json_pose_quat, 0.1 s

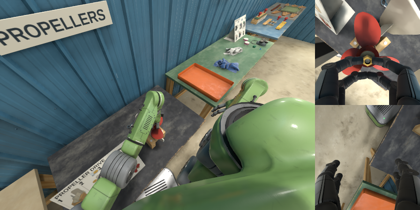R 247 -565 337, 0 0 -100, 67 74 0, 126, tips 18 -74 147, 18 74 147, -18 74 147, -18 -74 147. L 404 -150 280, 0 0 -100, 89 -45 0, 14, tips 18 15 130, 18 -15 131, -18 -6 129, -18 6 129. Base. Camera 99 -33 934, 54 -24 -81, -40 -92 0
{"right": {"position": [0.247, -0.565, 0.337], "rotation": [0.000, -0.360, -0.933, 0.001], "gripper": 0.126, "thumb": [0.018, -0.074, 0.147], "index": [0.018, 0.074, 0.147], "middle": [-0.018, 0.074, 0.147], "ring": [-0.018, -0.074, 0.147]}, "left": {"position": [0.404, -0.150, 0.280], "rotation": [0.001, -0.852, -0.523, -0.001], "gripper": 0.014, "thumb": [0.018, 0.015, 0.130], "index": [0.018, -0.015, 0.131], "middle": [-0.018, -0.006, 0.129], "ring": [-0.018, 0.006, 0.129]}, "base": [0.000, 0.000, 0.000]}

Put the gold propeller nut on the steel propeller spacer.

{"right": {"position": [0.247, -0.564, 0.337]}, "left": {"position": [0.398, -0.144, 0.280], "rotation": [-0.002, -0.958, -0.287, 0.002], "gripper": 0.000, "thumb": [0.018, 0.010, 0.127], "index": [0.018, -0.005, 0.127], "middle": [-0.018, 0.000, 0.126], "ring": [-0.018, 0.000, 0.126]}}
